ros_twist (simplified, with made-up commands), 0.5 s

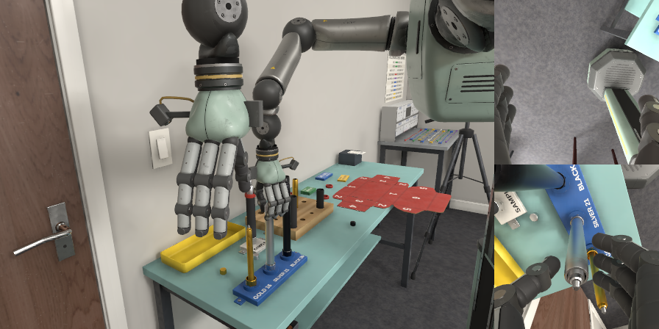R 466 -2 172, 0 -1 -100, -76 64 -1, 34, tips 0 -26 145, 23 24 147, 0 25 147, -23 24 146. L 407 420 367, 0 0 -100, 0 -100 0, 126, tips 0 76 145, 23 -74 147, 0 -74 147, -23 -74 147. Base. Camera 241 795 524, 32 -91 -26, -95 -32 -4

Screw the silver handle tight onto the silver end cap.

right_twist: {linear: {x: 0.000, y: -0.002, z: 0.000}, angular: {x: 0.00, y: 0.00, z: 2.18}}
right_gripper: {position: 0.034}
right_thumb: {thumb_x: 0.000, thumb_y: 0.000, thumb_z: 0.000}
right_index: {index_x: 0.000, index_y: 0.000, index_z: 0.000}
right_middle: {middle_x: 0.000, middle_y: 0.000, middle_z: 0.000}
right_ring: {ring_x: 0.000, ring_y: 0.000, ring_z: 0.000}
left_twist: {linear: {x: 0.000, y: 0.000, z: 0.000}, angular: {x: 0.00, y: 0.00, z: 0.00}}
left_gripper: {position: 0.126}
left_thumb: {thumb_x: 0.000, thumb_y: 0.000, thumb_z: 0.000}
left_index: {index_x: 0.000, index_y: 0.000, index_z: 0.000}
left_middle: {middle_x: 0.000, middle_y: 0.000, middle_z: 0.000}
left_ring: {ring_x: 0.000, ring_y: 0.000, ring_z: 0.000}
cmd_vel: {linear: {x: 0.000, y: 0.000}, angular: {z: 0.000}}
